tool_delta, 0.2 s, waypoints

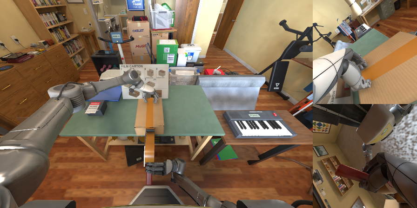R -47 677 151, -100 -6 8, 2 -92 -38, 17, tips 15 29 135, 26 59 134, 8 65 135, -11 70 130. L -46 548 561, 0 100 -1, -100 0 -4, 42, tips 14 -24 133, 24 -83 135, 7 -81 135, -11 -84 131. Base. Head 0 46. Camera 1467, 0 72 70, 100 0 0

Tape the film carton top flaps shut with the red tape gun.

R513447500500501492486t503546479i496486494m498484493r500493498 L501502509499501500505t499505500i500501501m500498501r500500500 B501500500 E499500
